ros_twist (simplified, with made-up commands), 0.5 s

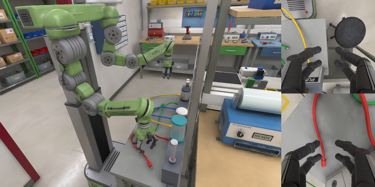R 452 -243 53, 0 1 -100, 66 75 0, 33, tips 19 -25 146, 18 24 147, -18 25 146, -18 -24 147. L 418 421 149, 0 0 -100, 6 100 0, 31, tips 19 24 147, 18 -23 147, -18 -23 147, -18 24 147. Base. Camera 636 -713 681, -33 79 -52, 93 35 -5

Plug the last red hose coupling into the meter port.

right_twist: {linear: {x: 0.039, y: -0.033, z: 0.000}, angular: {x: 0.00, y: 0.00, z: 0.15}}
right_gripper: {position: 0.033}
right_thumb: {thumb_x: 0.000, thumb_y: 0.000, thumb_z: 0.000}
right_index: {index_x: 0.000, index_y: 0.000, index_z: 0.000}
right_middle: {middle_x: 0.000, middle_y: 0.000, middle_z: 0.000}
right_ring: {ring_x: 0.000, ring_y: 0.000, ring_z: 0.000}
left_twist: {linear: {x: 0.000, y: 0.000, z: 0.000}, angular: {x: 0.00, y: 0.00, z: 0.00}}
left_gripper: {position: 0.031}
left_thumb: {thumb_x: 0.000, thumb_y: 0.000, thumb_z: 0.000}
left_index: {index_x: 0.000, index_y: 0.000, index_z: 0.000}
left_middle: {middle_x: 0.000, middle_y: 0.000, middle_z: 0.000}
left_ring: {ring_x: 0.000, ring_y: 0.000, ring_z: 0.000}
cmd_vel: {linear: {x: 0.000, y: 0.000}, angular: {z: 0.000}}
